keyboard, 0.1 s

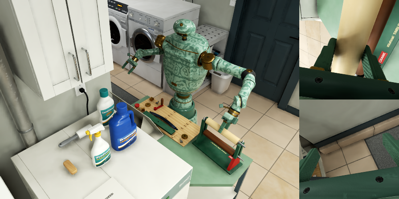R -217 1223 2038, -64 65 -42, -55 0 84, 110. L 461 1077 1076, -42 85 -33, 67 53 52, 43. Base. Camera 2098, 1 61 79, 100 -1 0

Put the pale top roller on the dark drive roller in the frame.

L> f8 x10
